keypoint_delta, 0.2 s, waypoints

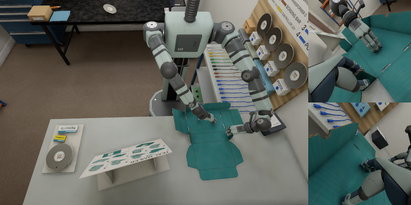R 356 1001 439, 3 100 -1, 100 -3 -6, 81, tips 13 -9 103, 18 89 104, 3 90 105, -11 91 102. L 481 960 348, -1 99 11, 100 0 8, 13, tips 13 -24 104, 18 -50 106, 3 -49 106, -10 -50 102. Base. Camera 1874, 0 86 50, 100 0 0

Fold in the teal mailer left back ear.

R502511499493497504493503502t501503501m497503500r500500500 L501501499491500499509500500t500496500i500506500m500506500r500505500 B500500500
